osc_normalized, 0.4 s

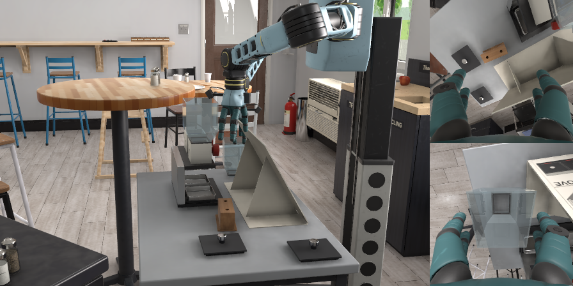R 351 -226 162, 0 0 -100, -7 100 0, 112, tips 19 -66 131, 19 66 131, -19 66 131, -19 -66 131. L 382 224 291, 0 0 -100, -34 -94 0, 112, tips 18 66 131, 19 -66 131, -19 -66 131, -19 66 131. Base. Camera 425 1644 633, 1 -97 -26, -100 -1 1

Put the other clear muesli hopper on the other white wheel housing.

[0.002, -0.002, -0.032, 0.000, 0.000, 0.000, -1.00, 0.000, 0.000, 0.000, 0.000, 0.000, 0.000, 0.000, 0.000, 0.000, 0.000, 0.000, 0.000, 0.000, 0.000, 0.000, 0.000, 0.000, 0.000, -0.99, 0.000, 0.000, 0.000, 0.000, 0.000, 0.000, 0.000, 0.000, 0.000, 0.000, 0.000, 0.000, 0.000, 0.000, 0.000]
